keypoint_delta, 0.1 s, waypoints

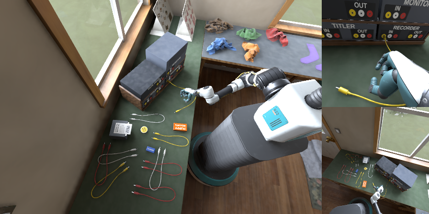R 206 999 622, -44 86 -24, -47 0 88, 11, tips 17 28 106, 18 66 108, 6 44 74, -10 40 66, -22 39 59. Base. Camera 1054, 3 88 48, 100 -3 0

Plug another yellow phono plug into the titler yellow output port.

R500500499501501497497501505t500499501i500501500m501500500r500500500l501500499 B492497518
